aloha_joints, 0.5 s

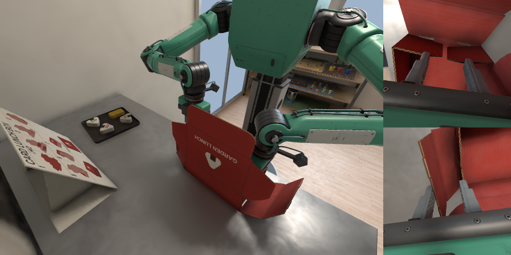R joints 67 19 -76 100 67 -99 76, 543 -12 145, 4 0 -100, 1 100 0, 40. L joints 65 50 -80 106 71 -85 -35, 547 252 86, 1 0 -100, 100 -1 1, 56. Torso joints 725. Base. Camera 940 350 570, -58 -54 -62, -68 73 0
[1.134, 0.871, -1.401, 1.849, 1.248, -1.484, -0.613, 0.51, 1.172, 0.336, -1.321, 1.741, 1.177, -1.725, 1.329, 0.36, 0.725, 0.000, 0.000, 0.000]

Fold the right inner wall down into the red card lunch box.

[1.127, 0.869, -1.406, 1.839, 1.245, -1.479, -0.615, 0.52, 1.185, 0.561, -1.295, 1.944, 1.137, -1.699, 1.297, 0.14, 0.724, 0.000, 0.000, 0.000]
